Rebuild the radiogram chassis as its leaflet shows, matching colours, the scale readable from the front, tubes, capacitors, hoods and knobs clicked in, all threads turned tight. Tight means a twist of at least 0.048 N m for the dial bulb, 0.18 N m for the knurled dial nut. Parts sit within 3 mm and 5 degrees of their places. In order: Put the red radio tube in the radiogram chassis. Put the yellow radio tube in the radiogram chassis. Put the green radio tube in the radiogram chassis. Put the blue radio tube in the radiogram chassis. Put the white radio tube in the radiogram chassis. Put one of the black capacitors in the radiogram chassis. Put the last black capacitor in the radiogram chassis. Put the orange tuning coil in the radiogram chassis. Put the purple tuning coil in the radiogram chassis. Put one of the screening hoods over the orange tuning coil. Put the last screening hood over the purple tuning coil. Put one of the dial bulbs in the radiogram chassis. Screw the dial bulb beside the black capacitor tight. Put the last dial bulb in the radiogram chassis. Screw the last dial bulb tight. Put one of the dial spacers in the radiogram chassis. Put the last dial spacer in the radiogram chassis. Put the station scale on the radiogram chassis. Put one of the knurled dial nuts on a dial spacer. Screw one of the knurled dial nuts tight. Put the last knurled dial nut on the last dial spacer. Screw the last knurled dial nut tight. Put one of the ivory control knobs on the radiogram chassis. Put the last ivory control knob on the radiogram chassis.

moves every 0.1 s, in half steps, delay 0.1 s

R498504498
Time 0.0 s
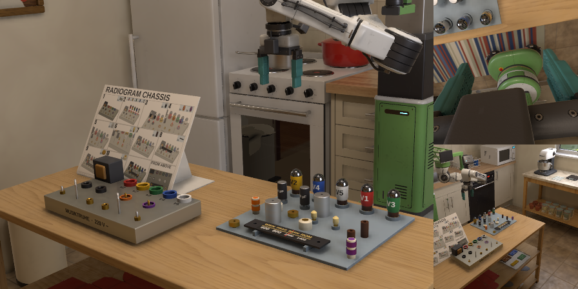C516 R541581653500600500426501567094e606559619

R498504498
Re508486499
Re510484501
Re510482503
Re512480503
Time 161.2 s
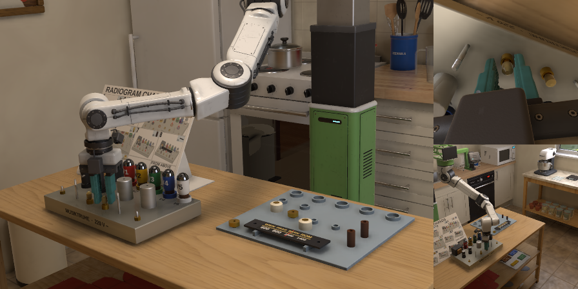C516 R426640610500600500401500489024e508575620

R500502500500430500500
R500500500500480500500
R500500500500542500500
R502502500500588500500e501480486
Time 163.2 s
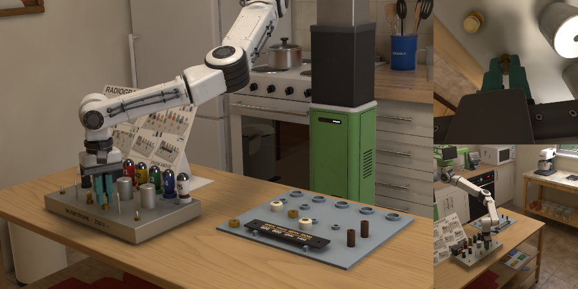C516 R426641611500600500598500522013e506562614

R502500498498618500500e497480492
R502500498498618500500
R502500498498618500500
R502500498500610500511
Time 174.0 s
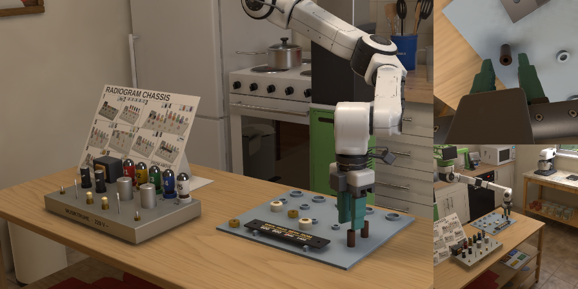C516 R568642560500600500455500589033e598563634

hold
R500502500
R500512500
R498528500
R498542500
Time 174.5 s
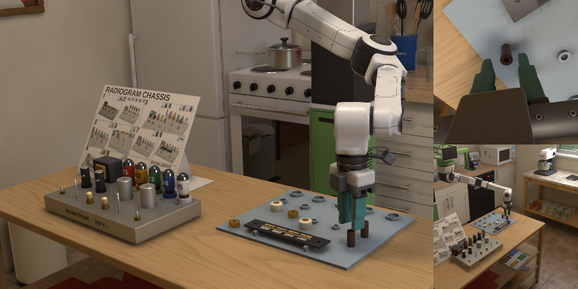C516 R568643560500600500455501589033e597564634

R498544500
R500534500500500500481
R500520502
hold
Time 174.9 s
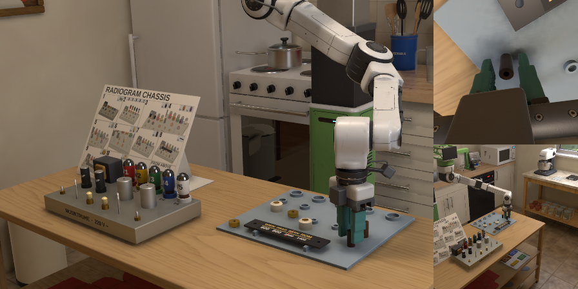C516 R568651560500600500455500589033e595568634

hold
hold
hold
hold
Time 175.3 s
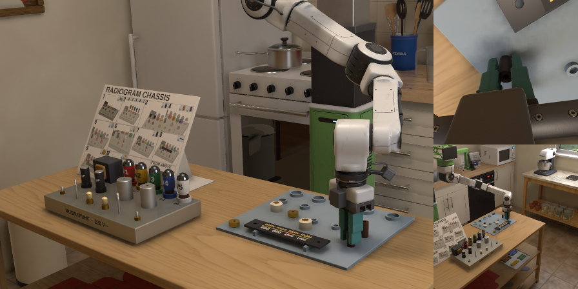C516 R568651560500600500455500589016e595568634

hold
R500502500500500500497
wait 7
R500478500
R496454502
R475440510500498500500e522468501
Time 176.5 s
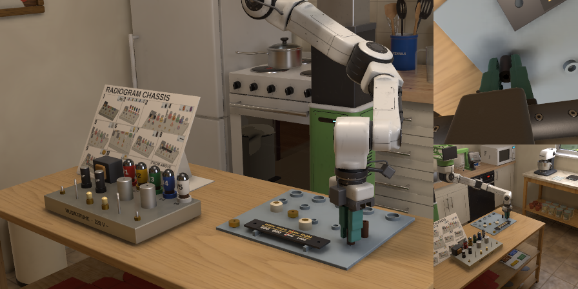C516 R568646560500600500455500589016e596566634

R447442521e518470499
R416446536502496502500e510478497
R395454547502494502500e499488492
R381462552500492500500e487494483
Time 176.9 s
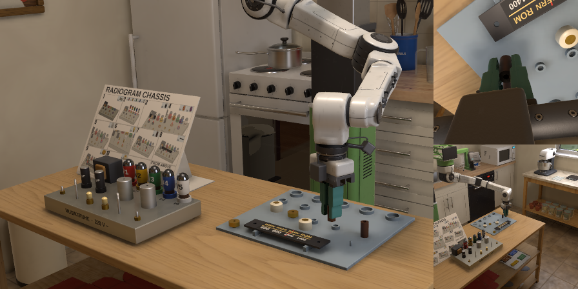C516 R552635566500600500453500588016e598562634

R377468552500492500500e476498477
R375472552500492500500e466500470
R375476554502492500500e458504465
R375478554502492502500e449506461
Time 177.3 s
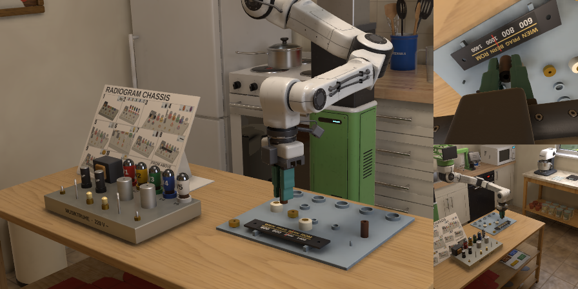C516 R527628578500600500448501585016e592562628

R375480554500492502500e441506460
R375482554500492500500
R375484552500492500500
R375486552500492500500
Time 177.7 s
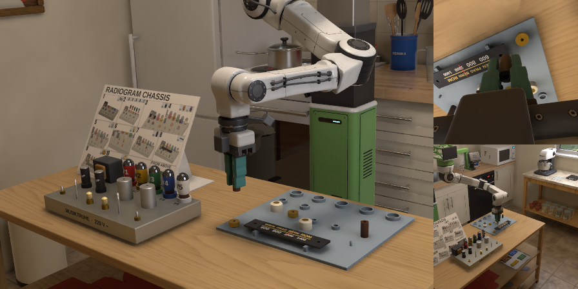C516 R501624589500600500443501582016e578564619

R375486554500492500500e407506460
R375488554500492502500e399502462
R375490554502492502500e394500467
R373492554502492502500
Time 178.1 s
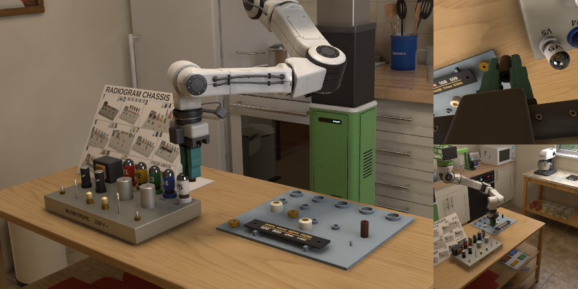C516 R475621600500600500438500578016e557565612

R373492554500494500500
R375494554500494500500
R375494554500492500500e378492498
R375496554500492502500e376488504
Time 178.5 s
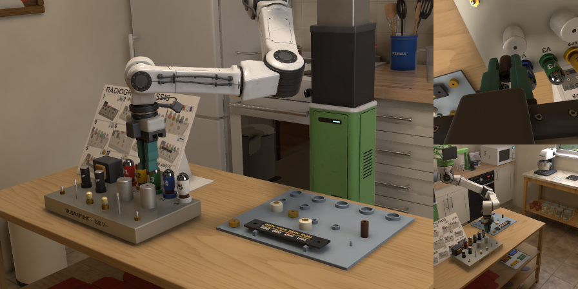C516 R446619613501600501433500575016e531566610

R375498554498492502500e377484512
R375504554498492502500
R375504554500492502500
R379510552500492500500
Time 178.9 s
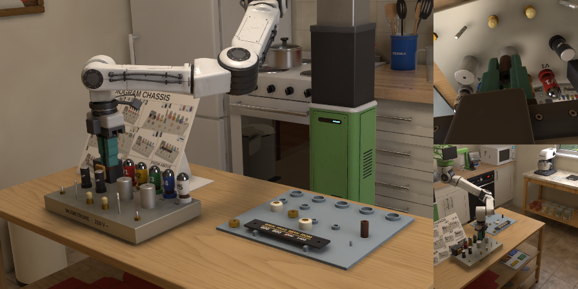C516 R420619624500600501429500571016e505564615

R389516547500494500500
R414524536498496502500e417486542
R445528522498496502500
R474520508
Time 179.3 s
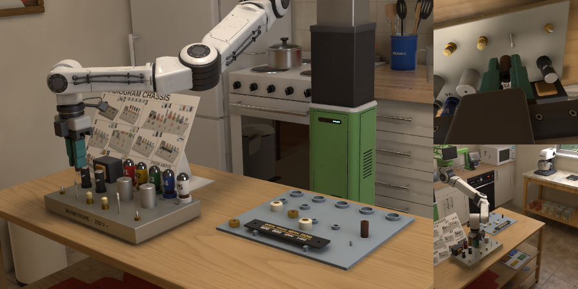C516 R404624631501600500427500568016e487561624

R492510503
hold
hold
R500516500
R500528500
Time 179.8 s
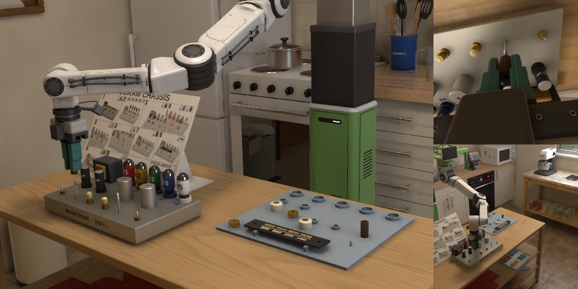C516 R404625631500600500427500568016e486562625

R500536500
R500532500
R500528500
R500520500
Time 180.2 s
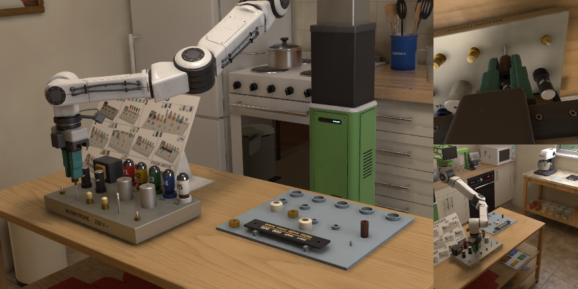C516 R404632631500600500427500568016e486565627

hold
R500504500
hold
hold
R500518500
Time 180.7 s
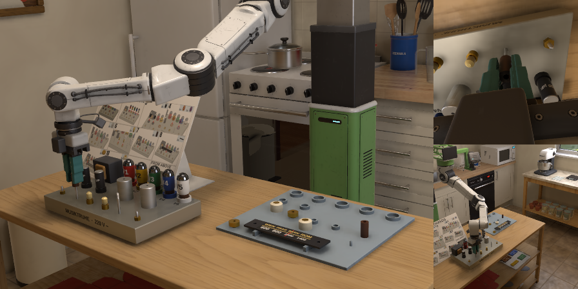C516 R404633631500600500427500568016e486566627

R500532500
R500540502
R500536500
R500528500
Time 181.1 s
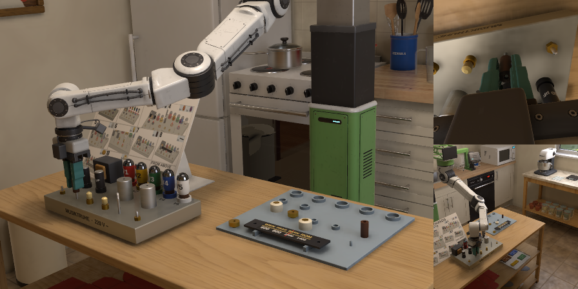C516 R404639631500600500427500568016e485568629

R500518500500500500511
R500510500
R500504500500502500500
hold
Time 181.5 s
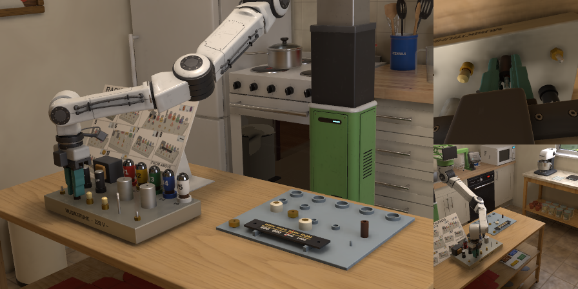C516 R404642631500600500427500568016e485569630

hold
hold
R500498500
R500476500
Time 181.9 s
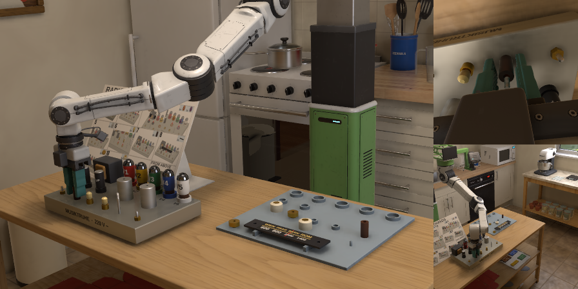C516 R404642631500600500427500569027e485569630

R500454500500498500506e507474480
R504440500
R512438495
R539444487
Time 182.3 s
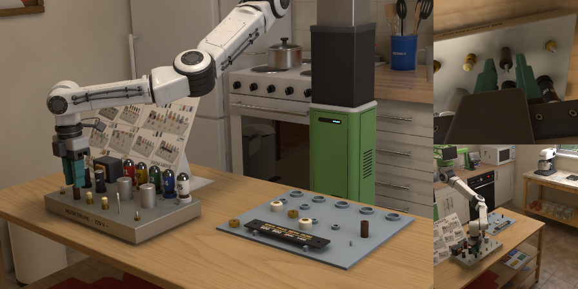C516 R404632631500600500427500568027e487565626

R571454475
R600468465e599502447
R616478460e613506451
R622486460e620508458
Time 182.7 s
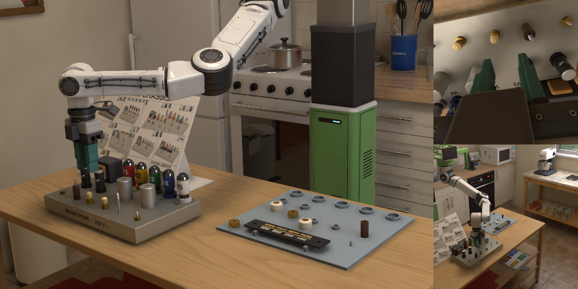C516 R420623625500600499427500568033e505565616

R624492460e622510468
R624494458e623508478
R626498458e623508488
R626500458e624504496
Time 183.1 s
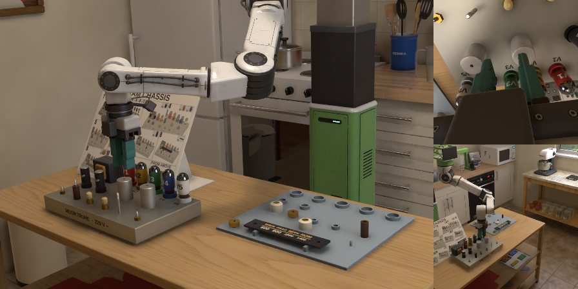C516 R445620617500600500427500568033e531567611

R624502458e623502504
R624504458e621498510
R624506458e619496518
R624508458e616494526
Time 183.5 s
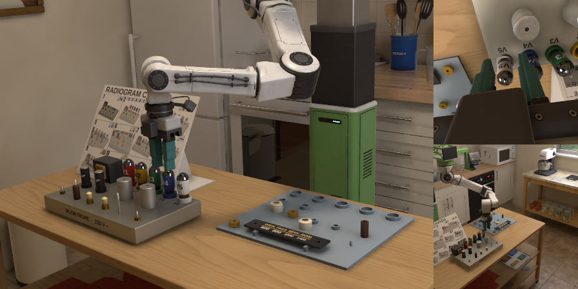C516 R471620608500600500427500568033e556568613

R624508458e610490533
R622510458e607488537
R624510458e601486541
R624510458e593486546
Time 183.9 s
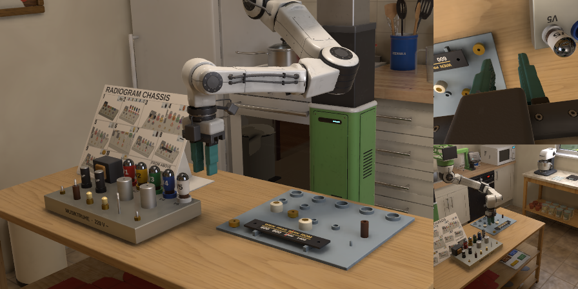C516 R499622598500600500427500568033e579566621

R622512458e587484550
R622516458e577484551
R622516458e570484552
R622518458e561486550
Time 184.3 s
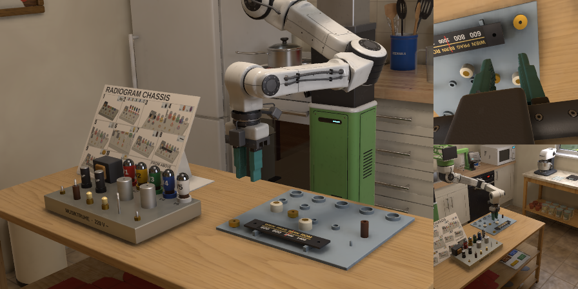C516 R525625589500600500427500568033e595564632

R622520458e553486547
R622522458e547488545
R622524458e539488540
R620528460e530490532
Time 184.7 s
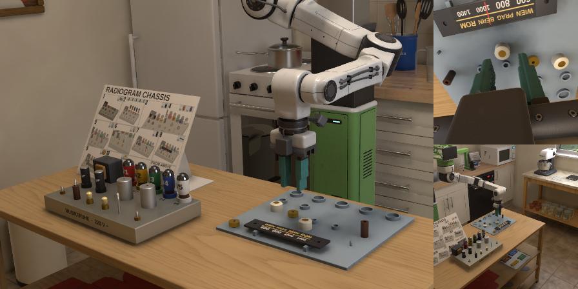C516 R547628581500600500427500568033e605562641

R618534460e522494525
R610540463
R600546467
R571546477
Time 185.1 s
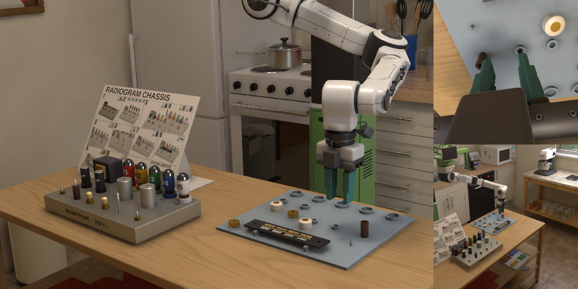C516 R570635573500600500427500568033e608562645

R541542485
R516526493
R504512498
hold
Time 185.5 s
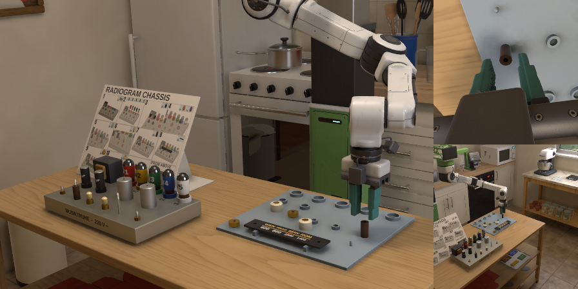C516 R578642571500600500427500568033e607565646

hold
R500518500
R500536502
R500546502
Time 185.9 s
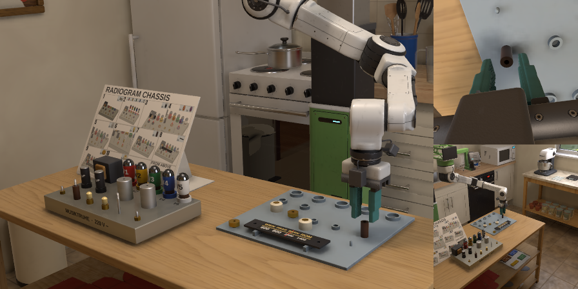C516 R578646571500600500427500568033e606566646

R498540500500500500481
R500526500
R500512500
hold
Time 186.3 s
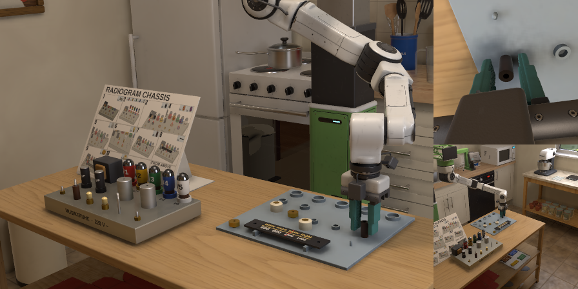C516 R578651571500600500427500568033e604569646

hold
R500502500
hold
hold
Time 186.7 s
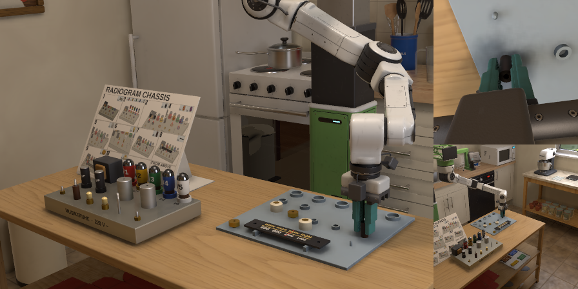C516 R578651571500600500427500568017e604569646

hold
R500502500500500500496
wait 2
R500478500e512480499
R496454500e518470501
R476438506e518466499
R447438512
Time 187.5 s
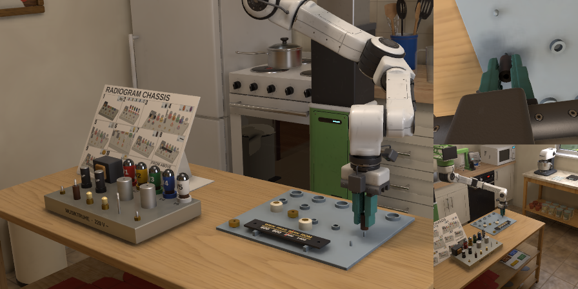C516 R576643571500600500427500568017e606565646

R415442518
R391450523
R379458526e480488465
R375464526e471490458
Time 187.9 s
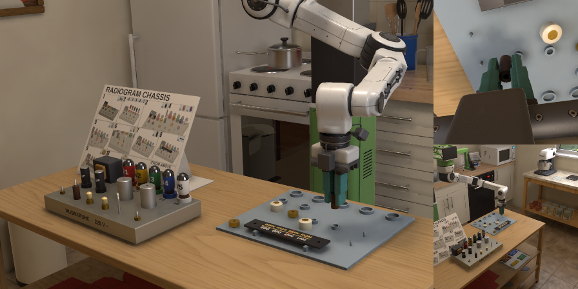C516 R553631576501600500427500568017e605562641

R373468526e463496452
R371474526e453502449
R371476526e444502446
R369480527e436502444
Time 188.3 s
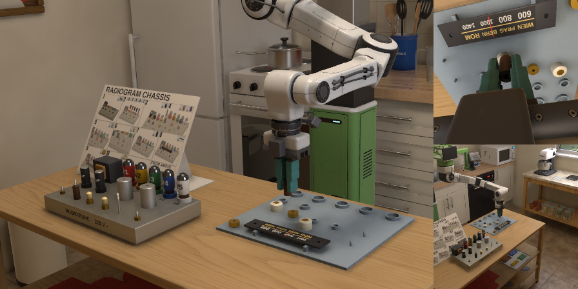C516 R526625582500600500427500568017e595562631

R369482527e430502444
R370484529e420502445
R372486528e412502448
R371488526e407500450
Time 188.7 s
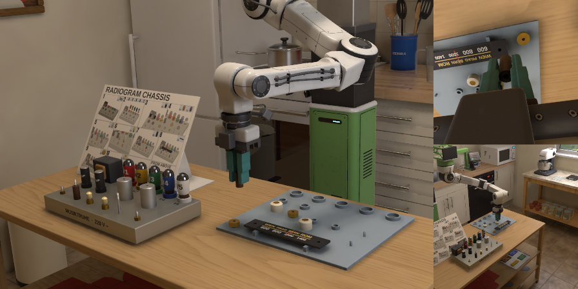C516 R499621588501600500427500568017e578563619

R369490527e399498453
R369490527e393498459
R370492529e389496465
R370496529e386496473
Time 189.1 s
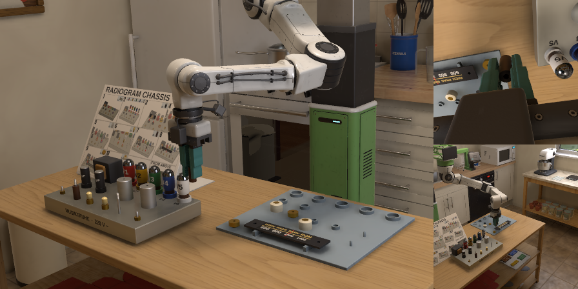C516 R472619593501600500427500568017e556563611

R369500527e383494482
R371504526e381492490
R375510526e384492498
R385516524e390494505
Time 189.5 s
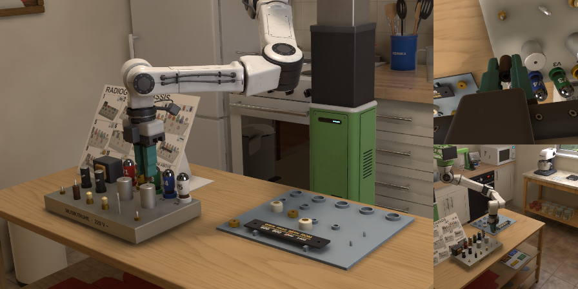C516 R446620599501600501427500568017e531562608

R415524518
R447528512
R476520504
R492510501
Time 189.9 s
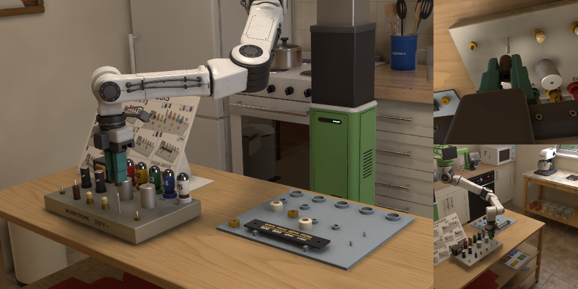C516 R436624601501600500427500568017e518563611

hold
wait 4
R502500500
hold
hold
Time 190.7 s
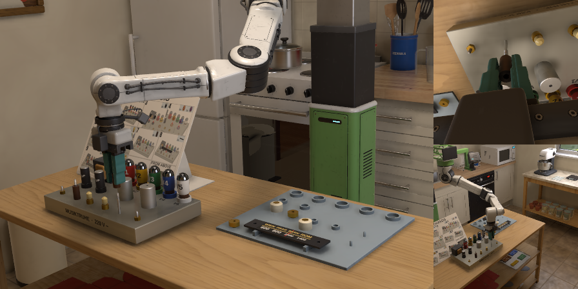C516 R436624601500600500427500568017e518563611

hold
R500516500
R500530500
R500536502
R500532500
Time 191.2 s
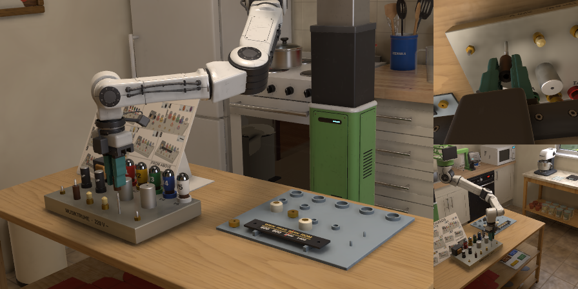C516 R436628601500600500427500568017e518565612

R500528500
R500520500
R500510500
hold
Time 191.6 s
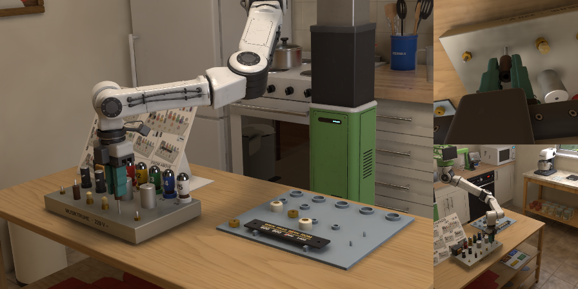C516 R436632601500600500427500568017e517566612

hold
R502506500
hold
R504506500
R504506502
R502506504
R500506504
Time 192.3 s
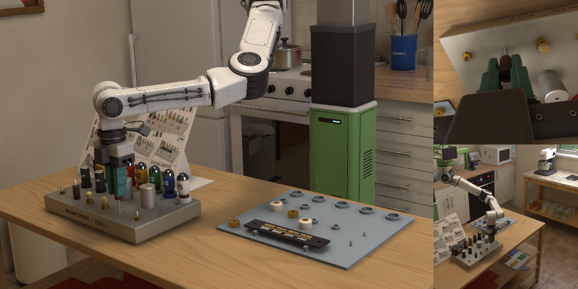C516 R436632601500600500427500568017e518567612

R498506502
hold
R498506500
R498506498
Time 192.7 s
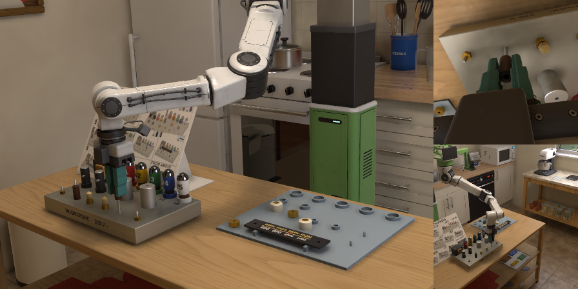C516 R436632601500600500427500568017e517567612

hold
R502500496
R504500498
hold
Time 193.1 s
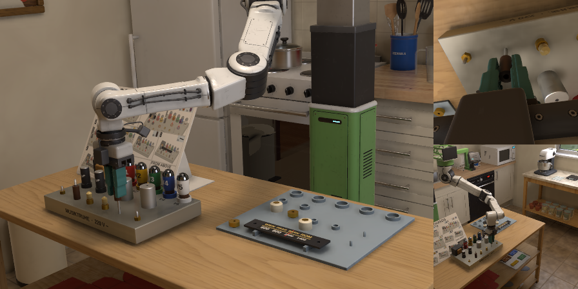C516 R436632601500600500427500568017e517567613

R502500500
R500500500
hold
R500502500
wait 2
R500518500
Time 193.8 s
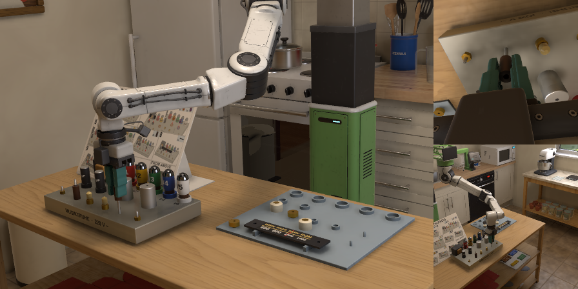C516 R436632601500600500427500568017e517567613

R500534500e498506504
R500542500e496508506
R500538500
R500530500
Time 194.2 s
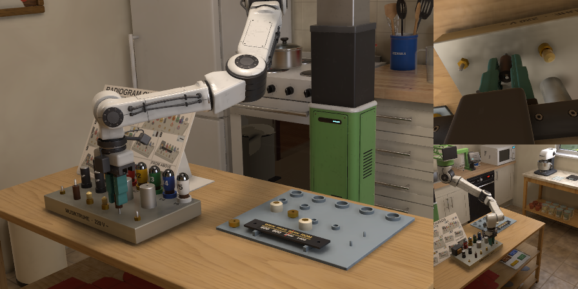C516 R436639601500600500427500568017e516569614

R500518500500500500510
R500508500
R500504500500502500500
hold
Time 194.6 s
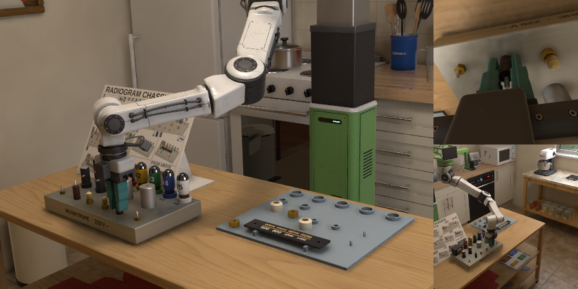C516 R436642601500600500427500568026e516570615

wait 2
R500498500
R502478502
R502454500500498500535
R502440500500500500500
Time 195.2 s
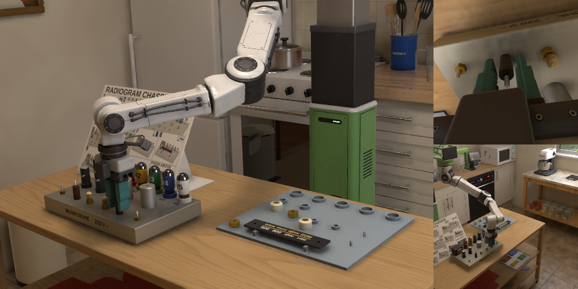C516 R436638601500600500427500569027e517568614

R510440497500504500500
R535450490500516500500e541472479
R567460480500530500500e569474477
R596474472500544500500e595480480
